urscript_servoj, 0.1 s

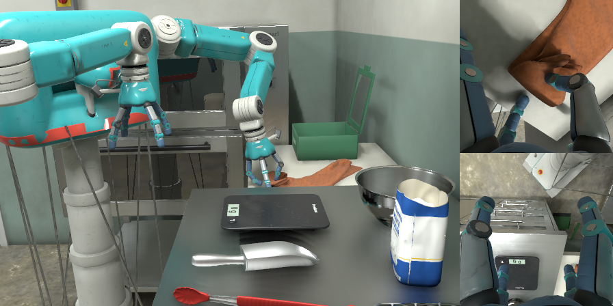R joints 82 18 -67 112 85 -98 18, 290 15 220, 0 0 -100, 0 100 0, 126, tips 0 -73 123, 72 0 123, 0 72 123, -72 0 123. L joints 39 77 -75 123 -134 68 111, 333 391 20, 17 16 -97, 70 68 23, 34, tips 0 24 123, 96 0 109, 0 -24 123, -96 0 109. Torso joints 562. Base. Camera 1098 -490 460, -69 66 -29, 70 71 -4
servoj([1.4316, 0.3135, -1.1730, 1.9583, 1.4819, -1.7060, 0.3211]) # right
rq_move(0) # right
set_thumb([0.000, -0.073, 0.123]) # right
set_index([0.072, 0.000, 0.123]) # right
set_middle([0.000, 0.072, 0.123]) # right
set_ring([-0.072, 0.000, 0.123]) # right
servoj([0.6744, 1.3402, -1.3042, 2.1534, -2.3304, 1.1859, 1.9434]) # left
rq_move(186) # left
set_thumb([0.000, 0.024, 0.123]) # left
set_index([0.096, 0.000, 0.109]) # left
set_middle([0.000, -0.024, 0.123]) # left
set_ring([-0.096, 0.000, 0.109]) # left
set_torso([0.562])
set_base([0.000, 0.000, 0.0000])

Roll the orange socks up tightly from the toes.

servoj([1.4318, 0.3126, -1.1733, 1.9567, 1.4818, -1.7059, 0.3204]) # right
servoj([0.6900, 1.3397, -1.3313, 2.1429, -2.3331, 1.1700, 1.9504]) # left
set_thumb([0.000, 0.024, 0.124]) # left
set_base([0.000, 0.000, -0.0002])
